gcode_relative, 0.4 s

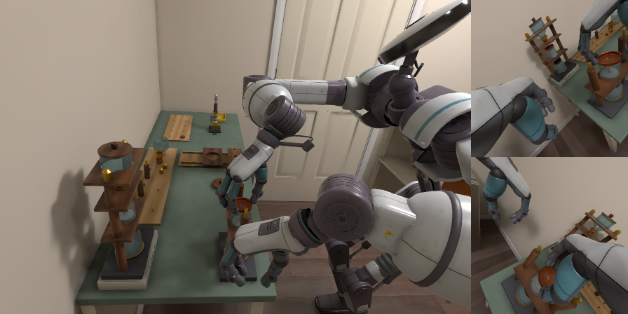R 647 241 205, 1 0 -100, 89 46 0, 48, tips 22 23 153, 34 91 154, 9 93 154. L 645 470 196, 0 1 -100, -97 25 0, 29, tips 21 -33 153, 34 -82 154, 9 -83 155. Base. Camera 745 845 679, -10 -87 -49, -99 7 8

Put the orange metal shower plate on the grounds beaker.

T1 G91 G1 X0.0 Y-0.1 Z-4.0 A0.0 B0.0 C0.0 S33.4
T2 G91 G1 X0.0 Y0.0 Z0.0 A0.0 B0.0 C0.0 S28.8
